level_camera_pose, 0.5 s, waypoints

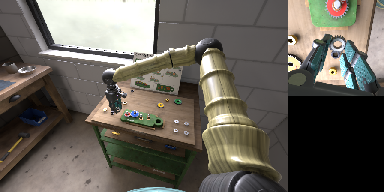R -181 593 590, 0 100 1, -56 0 -83, 30. Base. Head -29 40. Camera 675, 0 64 77, 100 0 0
R455648398500600501444500417030 B500500500 E500500

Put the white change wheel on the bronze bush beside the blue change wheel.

R468640394500600500400500495000
